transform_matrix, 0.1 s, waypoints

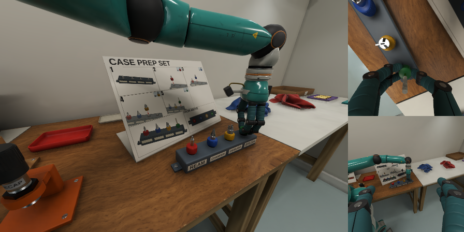R 277 -248 430, 57 74 -35, 78 -62 -3, 126, tips 0 -75 146, 12 74 147, -12 74 147. L 579 105 58, 1 0 -100, 81 58 1, 17, tips 0 18 145, 12 -16 146, -12 -17 147. Head 41 22. Camera 179 60 235, 70 60 -38, 65 -76 0
right matrix: 0.243 0.781 0.575 0.277 0.252 -0.623 0.740 -0.248 0.937 -0.035 -0.349 0.430; gripper: 0.126; thumb: 0.000 -0.075 0.146; index: 0.012 0.074 0.147; middle: -0.012 0.074 0.147
left matrix: -0.581 0.814 0.007 0.579 0.814 0.581 0.000 0.105 -0.004 0.005 -1.000 0.058; gripper: 0.017; thumb: 0.000 0.018 0.145; index: 0.012 -0.016 0.146; middle: -0.012 -0.017 0.147
head: 0.708 0.391

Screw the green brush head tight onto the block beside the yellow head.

left matrix: 0.072 0.997 0.001 0.578 0.997 -0.072 0.005 0.104 0.005 0.001 -1.000 0.059; gripper: 0.002; thumb: 0.000 0.001 0.138; index: 0.012 -0.004 0.142; middle: -0.012 -0.004 0.142
head: 0.697 0.387
